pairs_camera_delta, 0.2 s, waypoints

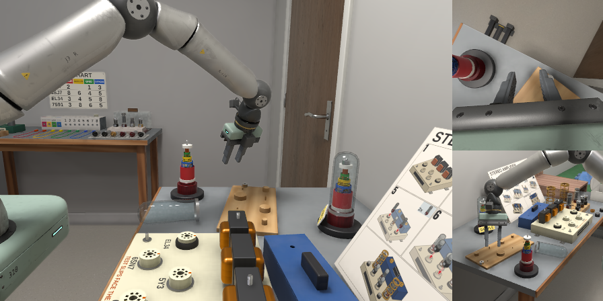R 18 25 917, -28 78 56, 83 -10 55, 37. Camera 1125, 2 -98 -21

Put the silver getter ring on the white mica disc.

position x=+29 y=+30 z=+23 rotation rx=-0.1 ry=+7.9 rz=+1.2
